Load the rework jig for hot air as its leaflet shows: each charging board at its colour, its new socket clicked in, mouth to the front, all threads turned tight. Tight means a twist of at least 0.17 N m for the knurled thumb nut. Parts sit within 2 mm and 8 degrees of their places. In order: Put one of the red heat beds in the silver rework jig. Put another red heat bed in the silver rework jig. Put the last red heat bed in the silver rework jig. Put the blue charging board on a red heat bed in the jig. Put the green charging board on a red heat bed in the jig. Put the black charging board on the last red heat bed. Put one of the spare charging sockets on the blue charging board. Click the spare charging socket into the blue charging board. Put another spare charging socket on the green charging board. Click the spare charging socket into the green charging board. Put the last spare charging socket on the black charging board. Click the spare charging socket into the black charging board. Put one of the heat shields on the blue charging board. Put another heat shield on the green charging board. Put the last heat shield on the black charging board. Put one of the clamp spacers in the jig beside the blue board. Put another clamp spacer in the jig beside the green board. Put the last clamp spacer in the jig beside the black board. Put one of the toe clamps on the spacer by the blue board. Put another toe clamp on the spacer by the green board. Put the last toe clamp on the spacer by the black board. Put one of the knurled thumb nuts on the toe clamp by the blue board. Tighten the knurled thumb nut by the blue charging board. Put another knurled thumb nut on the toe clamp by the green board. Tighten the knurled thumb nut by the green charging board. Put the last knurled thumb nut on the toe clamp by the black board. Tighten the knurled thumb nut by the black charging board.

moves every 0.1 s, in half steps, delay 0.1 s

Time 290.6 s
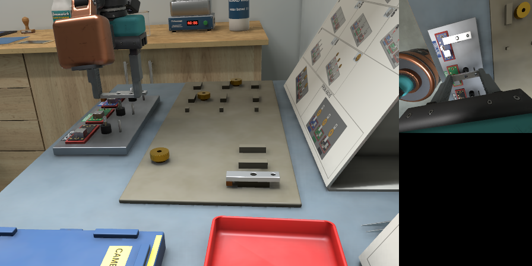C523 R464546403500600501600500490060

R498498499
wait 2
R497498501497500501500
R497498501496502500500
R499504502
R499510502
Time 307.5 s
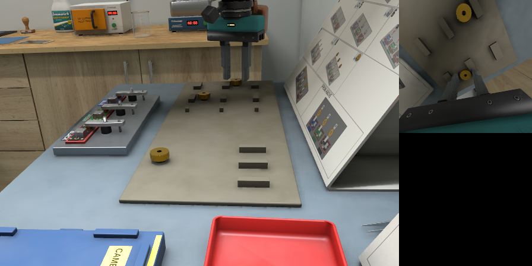C523 R519553447500600500411499545032

hold
R499498497501500498497
hold
R498496499500500500497
R498496499
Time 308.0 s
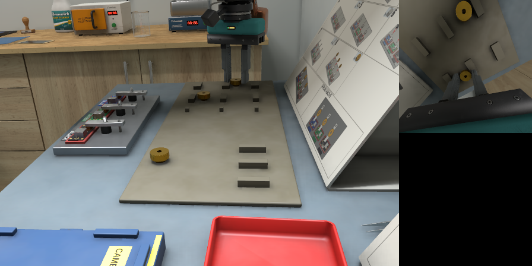C523 R519554447500600501411500545029

R498498499500500500497
hold
R497498498500500500497
hold
R498498499
R498498499500500500497
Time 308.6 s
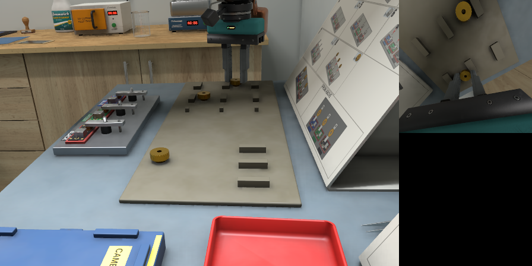C523 R519554447500600500411500545024

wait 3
R498488499500500500496
R497474498500498500500
R490450494501488498505
R477434488501474498500
R454432476501444498500
R428442465500416500500
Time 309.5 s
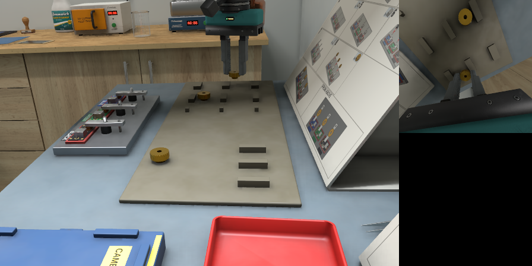C523 R518548447500600500408500540024

R403462455500394500500
R389480448500382500500
R383492447499376502500
R381496446497374501500
R381498446497374501500
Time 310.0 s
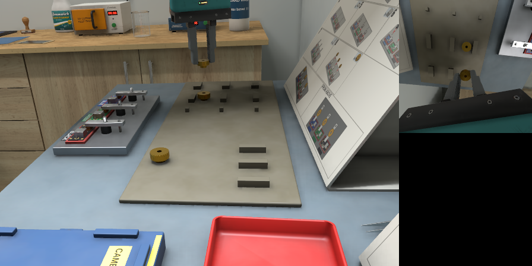C523 R499541438501600501405501468024

R381498446499374502500
R384498448499376502500
R391498452499382502500
R412504460499400502500
R433512471499424502500
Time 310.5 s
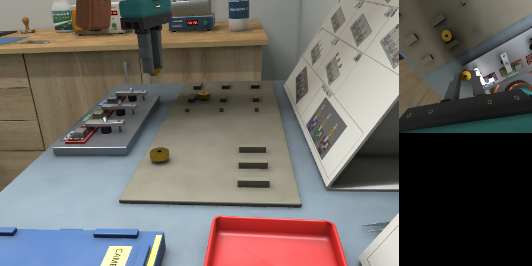C523 R477541428501600500460500408024

R462518481499454502500
R482516491
R493510496
hold
hold
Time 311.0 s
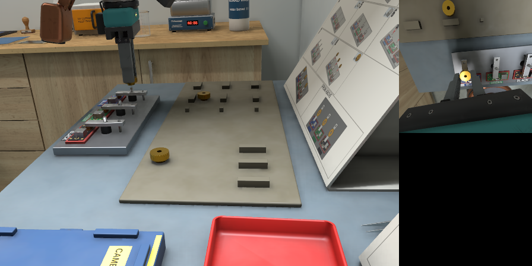C523 R466544423500600500503500400024

hold
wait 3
R499498502500498500500
hold
R497502501
R498508499
